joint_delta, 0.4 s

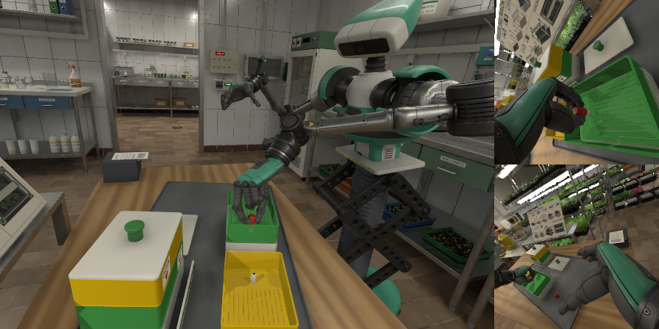R joints 42 47 -19 122 -105 56 -117, 504 -70 276, -3 88 -48, 100 6 4, 96, tips 15 -12 123, 21 106 124, 4 106 125, -13 107 122, -28 104 102. L joints 114 68 -119 111 43 -68 64, 549 372 81, 0 33 -94, -97 -22 -8, 10, tips 15 -32 124, 24 -58 126, 6 -56 125, -10 -43 56, -22 -41 51. Torso joints 215. Camera 670 856 388, -20 -92 -34, -98 19 6

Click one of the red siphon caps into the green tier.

L488497497496489508510490t500499500i500501499m500500500r500500500l500500500
